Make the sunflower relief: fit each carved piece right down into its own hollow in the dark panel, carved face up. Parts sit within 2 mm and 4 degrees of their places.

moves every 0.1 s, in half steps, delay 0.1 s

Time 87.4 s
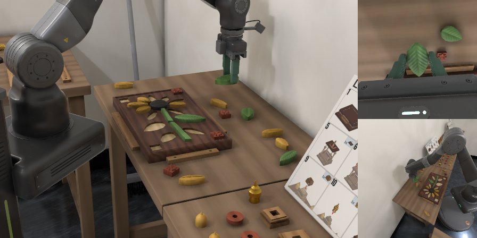C526 R536648623500600501538501408045e468526598

R405498420497474501500
R406498418497474501500
R406498418500476500500
R407498421500476500500
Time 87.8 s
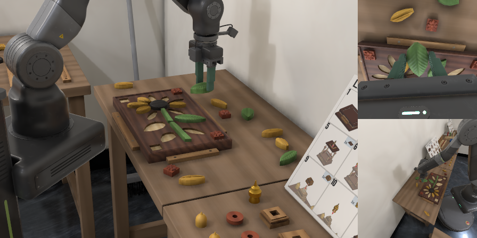C526 R515648605500600500555500417045e457516588

R407500421499476502500
R407504421499476502500
R412512424500478500500
R428528437498484499500
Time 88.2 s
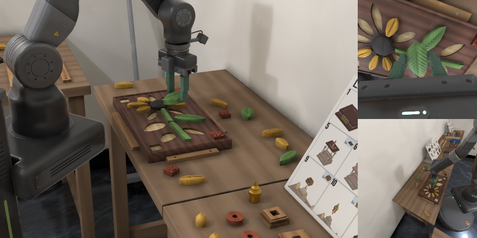C526 R495649587500600501570500428045e448510580

R447542456497490501500
R472540477
R491532492
R498518499
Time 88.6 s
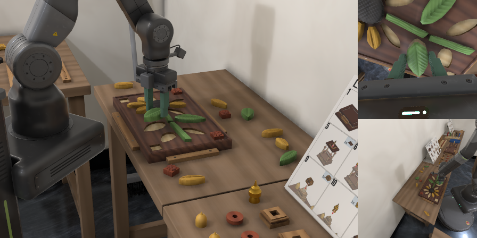C526 R486657579500600500574500433045e453512581

hold
hold
R499500502
R499504502
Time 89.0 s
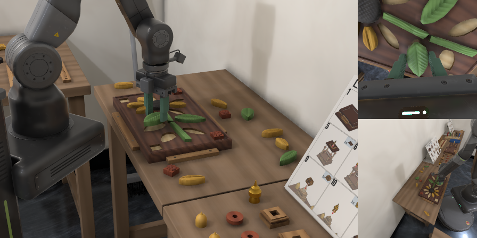C526 R486658579500600500574500433045e454513582

R500508500
R498510499
R500510500
R499510502
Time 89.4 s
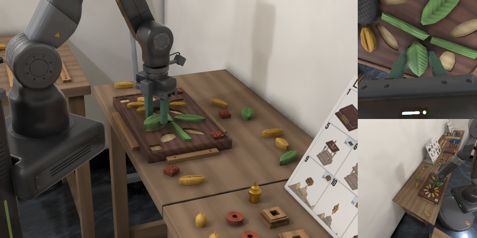C526 R486661579500600500574500433045e457514583

R497510501
R498510499
R498510499
R500508500
